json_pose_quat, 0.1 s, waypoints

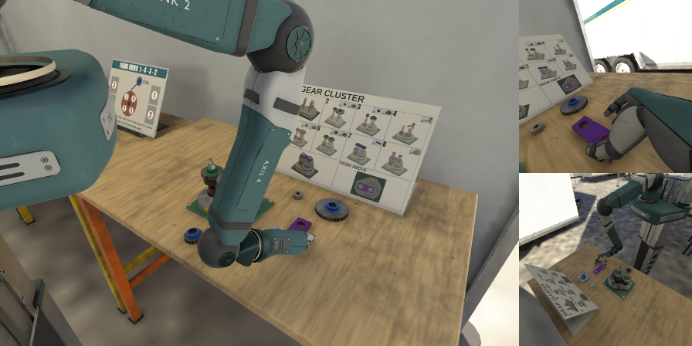R 462 85 27, 53 62 -58, 76 -65 0, 40, tips 15 9 124, 15 84 126, 6 44 75. Base. Camera 174 -351 529, 35 77 -53, 90 -43 -2
{"arm": {"position": [0.462, 0.085, 0.027], "rotation": [0.190, -0.807, -0.375, -0.414], "gripper": 0.040, "thumb": [0.015, 0.009, 0.124], "index": [0.015, 0.084, 0.126], "middle": [0.006, 0.044, 0.075]}, "base": [0.000, 0.000, 0.000]}

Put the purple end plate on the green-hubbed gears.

{"arm": {"position": [0.473, 0.099, 0.011], "rotation": [0.195, -0.804, -0.383, -0.412], "gripper": 0.033, "thumb": [0.015, 0.014, 0.125], "index": [0.015, 0.080, 0.126]}}
